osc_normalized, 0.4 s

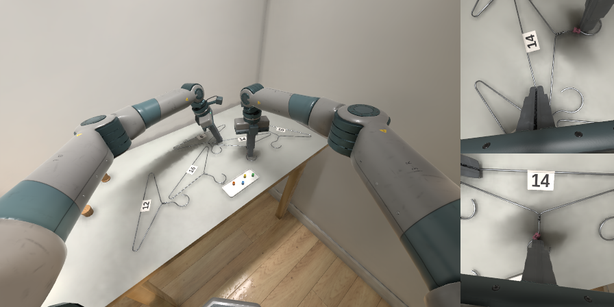R 718 -12 19, -9 -4 -99, 25 -97 2, 0. L 800 136 16, 10 -35 -93, -97 -25 -1, 2. Base. Camera 138 11 588, 70 8 -71, 11 -99 0

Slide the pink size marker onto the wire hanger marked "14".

[-0.035, -0.063, 0.001, 0.000, 0.000, 0.000, 1.00, 0.000, 0.000, 0.000, 0.000, 0.000, 0.000, 1.00, 0.000, 0.000, 0.000]
